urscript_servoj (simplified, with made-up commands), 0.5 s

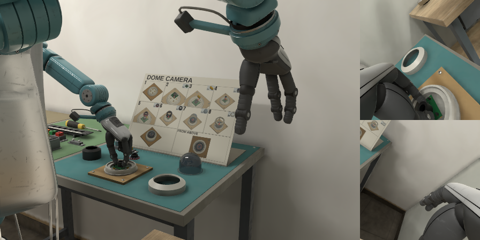R joints 20 142 -50 130 -37 10 157, 313 -473 274, 0 0 -100, 100 0 0, 96, tips 15 -12 123, 21 106 124, 4 106 125. L joints 82 36 -114 101 78 -23 -8, 412 66 35, 2 -3 -100, -25 97 -3, 7, tips 16 -31 124, 15 -61 125, 7 -45 63. Torso joints 393. Base. Camera -135 -744 392, 68 69 -23, 71 -70 1
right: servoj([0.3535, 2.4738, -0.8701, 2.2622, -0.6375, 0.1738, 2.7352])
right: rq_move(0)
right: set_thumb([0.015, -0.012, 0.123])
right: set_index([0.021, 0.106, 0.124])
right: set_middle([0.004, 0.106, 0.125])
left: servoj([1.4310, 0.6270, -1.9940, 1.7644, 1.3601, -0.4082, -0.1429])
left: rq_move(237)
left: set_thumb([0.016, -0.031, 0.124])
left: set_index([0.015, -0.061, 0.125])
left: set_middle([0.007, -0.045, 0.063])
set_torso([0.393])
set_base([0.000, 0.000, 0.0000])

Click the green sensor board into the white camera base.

left: servoj([1.4391, 0.6367, -1.9897, 1.7798, 1.3549, -0.4155, -0.1342])
left: rq_move(225)
left: set_thumb([0.015, -0.029, 0.124])
left: set_index([0.015, -0.064, 0.125])
set_base([0.000, 0.000, 0.0002])
